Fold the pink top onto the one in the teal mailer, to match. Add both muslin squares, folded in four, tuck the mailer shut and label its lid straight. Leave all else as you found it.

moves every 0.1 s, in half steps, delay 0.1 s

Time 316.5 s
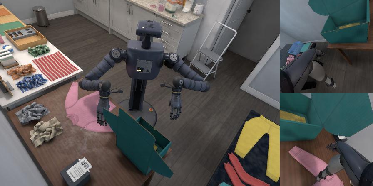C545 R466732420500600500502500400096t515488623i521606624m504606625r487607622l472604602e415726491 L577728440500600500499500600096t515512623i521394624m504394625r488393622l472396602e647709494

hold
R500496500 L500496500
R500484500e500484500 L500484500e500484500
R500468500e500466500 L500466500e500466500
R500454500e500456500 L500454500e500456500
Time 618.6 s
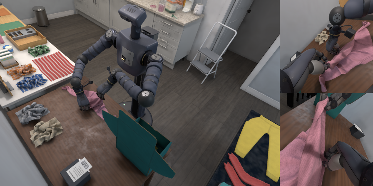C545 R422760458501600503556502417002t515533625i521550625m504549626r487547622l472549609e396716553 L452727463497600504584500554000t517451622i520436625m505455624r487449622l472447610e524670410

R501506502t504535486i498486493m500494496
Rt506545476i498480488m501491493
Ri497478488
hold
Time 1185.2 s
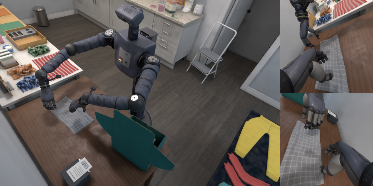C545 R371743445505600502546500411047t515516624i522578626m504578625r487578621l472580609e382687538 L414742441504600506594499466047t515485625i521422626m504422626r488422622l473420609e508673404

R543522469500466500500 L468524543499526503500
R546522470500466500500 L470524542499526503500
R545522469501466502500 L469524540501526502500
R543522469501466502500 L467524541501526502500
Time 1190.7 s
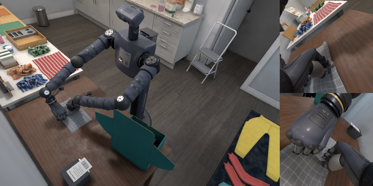C545 R387760435503600504578500438003t516532625i522551626m504550626r487549622l472549609e399692511 L403760456503600504579500438000t514465625i520451625m504451625r488453622l473451609e491688416

R498508501t504540481i497480490m500491494 Li498523488
Rt505542477i498477488m501489494 L502510499
Ri497476488
Rt504540477 Lt506459477i497524487
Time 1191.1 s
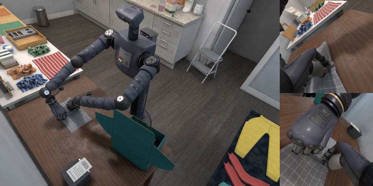C545 R386760435503600504578500438000t517537624i521551626m505550625r487547621l472549609e399692511 L403760456503600504579500438000t515464624i521450625m506450625r488453622l473451609e491688416

L503512501m499511494
Rm497489494
Ri496475487
R499508503t503540477m499488494
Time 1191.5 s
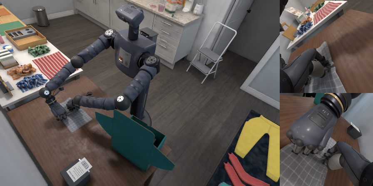C545 R387760435503600504578500438000t518538624i522551626m503549624r487547621l472549609e400692511 L403760456503600504579500438000t515463624i521450625m505450625r488453622l473451609e491688416

Rt503540477 L502510499
R498508501i496474487
hold
hold
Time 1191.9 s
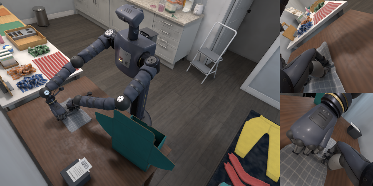C545 R387760435503600504578500438000t518538624i522552626m504548625r487547621l472549609e399692511 L403760456503600504579500438000t515463624i521450626m505450625r488453622l473451609e491688416

L502512499
hold
R498510501
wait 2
R496492502 L503492501
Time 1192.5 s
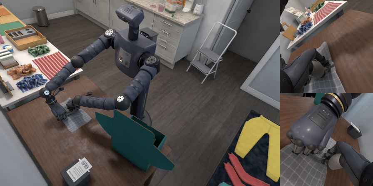C545 R387760435503600504578500438000t518538624i522551626m505548625r487547621l472549609e400692511 L403760456503600504579500438000t515463624i521450626m505450625r488453622l473451609e491688416

R497472504 L503474501499502498500
R497458504 L500460500500502500500
R499454503 L501454502
R501454502 L502454504500502500500
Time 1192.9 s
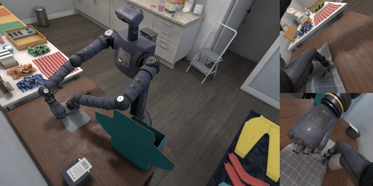C545 R386755435503600505578500438000t518538624i522551626m505548625r487547621l472549609e396692515 L403755455503600504578500438000t515463624i521450626m505450625r488453622l473451609e492686415

R503454501 L503454501
R501446502499504498500 L504446500502502499500e505466488
R503434505499506498500 L508434503502504499500e503458487
R506428508500506500500 L510428506500506500500
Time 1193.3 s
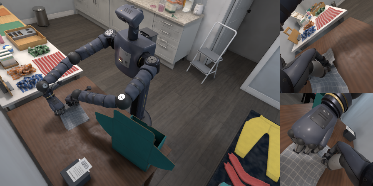C545 R386743435504600504577500436000t518538624i522551626m505548625r487547621l472549609e390687520 L404743456503600504577500436000t515463624i521450626m505450625r488453622l473451609e493677412

R506428508500504500500e477468521 L512428505500506500500
R504428504500506500500 L510428502500506500500
R504428504500506500500 L510428502500506500500
R505430506500506500500 L511430504499506498500
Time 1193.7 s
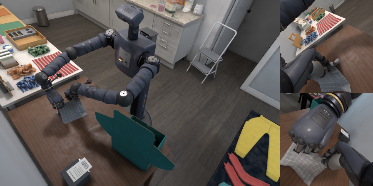C545 R388727437504600504574500433000t518538624i522551626m505548625r487547621l472549609e386681525 L406727456503600504574500433000t515463624i521450626m505450625r488453622l473451609e495670410

R508430507500506500500 L513430503499506498500
R521434510498510501500 L529434503500512500500e517466489
R536438513497516504500e479478538 L545438504499516503500
R543440519496518506500e477474543 L554440504499518503500
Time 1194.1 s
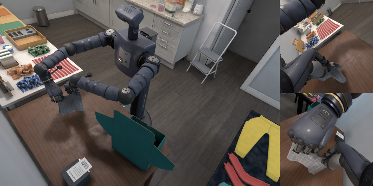C545 R390714438503600503571500429000t518538624i522551626m505548625r487547621l472549609e383677528 L409714457504600503570500429000t515463624i521450626m505450625r488453622l473451609e497664409

R543438519496518504500e481474539 L554440504498518501500
R543440519496518504500e485472532 L554440504498518501500
R542440517496518504500 L552440505498520501500
R542442517496518504500 L552440505498520501500
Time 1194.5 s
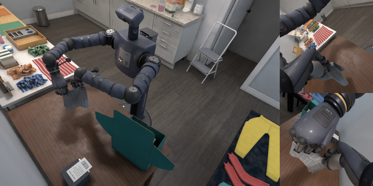C545 R399700442499600500560500420000t518538624i522551626m505548625r487547621l472549609e379671536 L421701458502600501560500420000t515463624i521450626m505450625r488453622l473451609e504658405

R543444519496520504500 L554444504499518503500
R546456520496520506500 L557458502499518503500
R551472521498520505500 L558472504498520501500
R551482521498522505500 L558480504498522501500
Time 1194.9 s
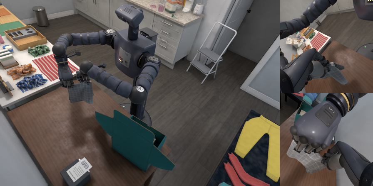C545 R410688447494600497546500411000t518538624i522551626m505548625r487547621l472549609e377663541 L434688459499600500546500411000t515463624i521450626m505450625r488453622l473451609e513655403

R551484521498522505500 L560482503499522503500e537494493
R551482521498522505500 L560482503499522503500
R548482520498520505500 L555484503498520501500
R530490512499512503500 L535490503500512500500
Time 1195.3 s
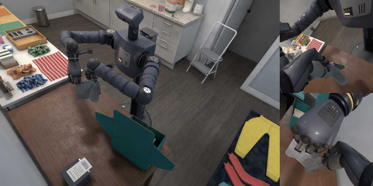C545 R420685451490599496533500406000t518538624i522551626m505548625r487547621l472549609e377660541 L445685459497600499533500405000t515463624i521450626m505450625r488453622l473451609e520654401

R509498504 L512496501
hold
hold
hold
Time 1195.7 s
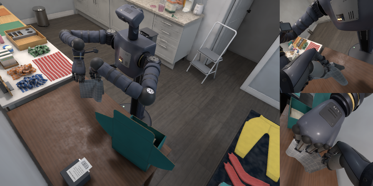C545 R424683452489599496528500404000t518538624i522551626m505548625r487547621l472549609e377658540 L449684459497600499528500404000t515463624i521450626m505450625r488452622l473451609e522654401

B500500501
B500500507
B500500518
B500500531
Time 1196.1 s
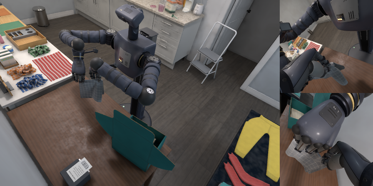C545 R425683451489599496529500404000t518538624i522551626m505548625r487547621l472549609e377658537 L450684459497600499529500404000t515463624i521450626m505450625r488452622l473451609e525654401

R503500496 L504500498 B500500543
L505500497 B500500553
B500500561
R502500499 B500500568
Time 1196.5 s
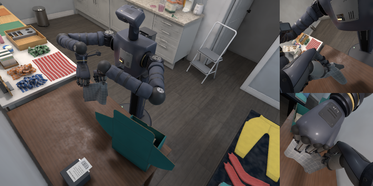C545 R435683442489599495540500408000t518538624i522551626m505548625r487547621l472549609e378658523 L459684452497600499540500408000t515463624i521450626m505450625r488452622l473451609e539654404

L503498501 B500500573
B500500576
B500500577
B500500577
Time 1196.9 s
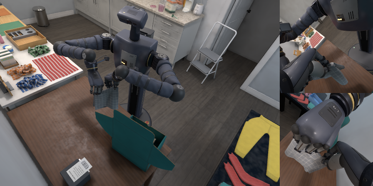C545 R460683427491599493561500421000t518538624i522551626m505548625r487547621l472549609e386658488 L481684443498600498561500421000t515463624i521450626m505450625r488452622l473451609e574654417

B500500574
B500500569
B500500562
B500500554
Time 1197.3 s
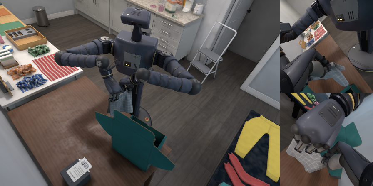C545 R485683419493599491577500436000t518538624i522551626m505548625r487547621l472549609e399658463 L502684439498600498577500436000t514463624i521450626m505450625r488452622l473451609e597654433

L498500501 B500500544
B500500533
B500500521
R496500500
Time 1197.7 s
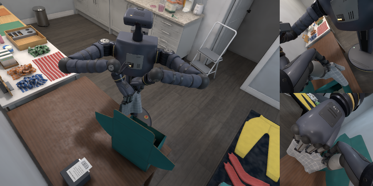C545 R499683417494599490584500446000t518538624i522551626m505548625r487547621l472549609e407658452 L514684439498600497584500446000t514463624i521450626m505450625r488452622l473451609e607654443

R494500501 L496500502
hold
hold
hold
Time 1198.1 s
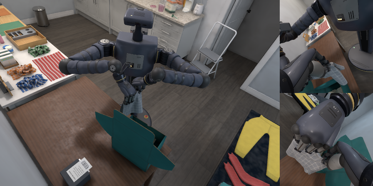C545 R499683417494599490584500446000t518538624i522551626m505548625r487547621l472549609e407658452 L514684439499600497584500446000t514463624i521450626m505450625r488452622l473451609e607654443

hold
R505500475 L505500475
R509500451498500501500 L509500451
R511502438 L511500438498500501500
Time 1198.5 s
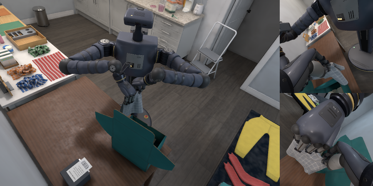C545 R500683414494599490584500446000t518538624i522551626m505548625r487547621l472548609e409658451 L514684436498600497584500446000t514463624i521450626m505450625r488452622l473451609e606655443

R513502437498500501500 L513500437
R512500440 L512498440
R511498443496500502500 L511498443e487496493
R510498444496502502500 L511498441498500501500e485492492
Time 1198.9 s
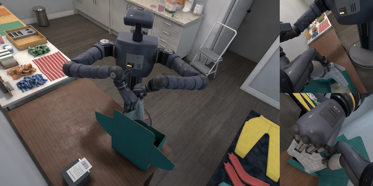C545 R502684402493599489584500446000t518538624i522551626m505548625r487547621l472548609e414658448 L517684424498600497584500446000t514463624i521450626m505450625r488452622l473451609e604656442

R511498441 L510498439
R512500440498500501500 L512498440498500501500
R512500444496500502500 L512498444
R506500468 L508500467
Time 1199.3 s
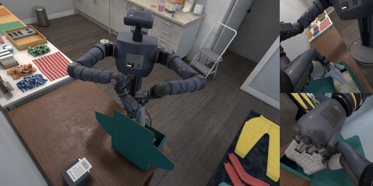C545 R505683389492599488584500446000t518538624i522551626m505548625r487547621l472548609e422658445 L519683411497600496584501446000t514463624i521450626m505450625r488453622l473451609e601656440

R502498490 L502500490
R498498501
hold
hold
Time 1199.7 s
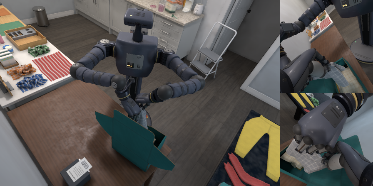C545 R506683385491599487584500446000t518538624i522551626m505548625r487547621l472548609e424658444 L520683407497600496584500446000t514463624i521450626m505450625r488453622l473451609e599656439

hold
hold
R500500500
hold
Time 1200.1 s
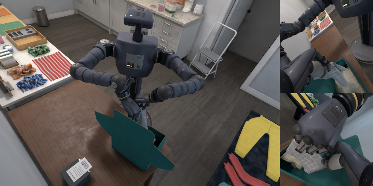C545 R506683385491599487584500446000t518538624i522551626m505548625r487547621l472548609e424658444 L520684407497600496584500446000t514463624i521450626m505450625r488453622l473451609e599656439

hold
hold
hold
R498518501504500504500 L499516503503500505500
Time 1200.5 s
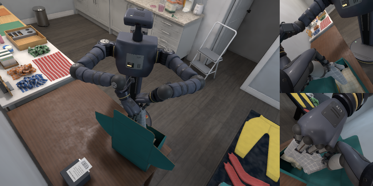C545 R506683385491599487584500446000t518538624i522551626m505548625r487547621l472548609e424658444 L520683407497600496584500446000t514463624i521450626m505450625r488453622l473451609e599656439

R496534504507500510500e511498495 L497532504507502510500
R496542504509500513500 L499540503511502512500
R497540504509500513500 L499540503509500513500
R498542505509502513500 L498540505508500512500
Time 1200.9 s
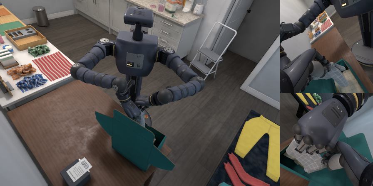C545 R504690386484598492583509446000t518538624i522551626m505548625r487547621l472548609e427659443 L519690408490599502583509445000t514463624i521450626m505450625r488453622l473451609e601662439

R495536507507502514500 L496536506508500512500
R487532509509500513500 L489532510511500512500
R481528512508500512500 L482528513511500512500
R478526513508500512500 L476526514509502513500
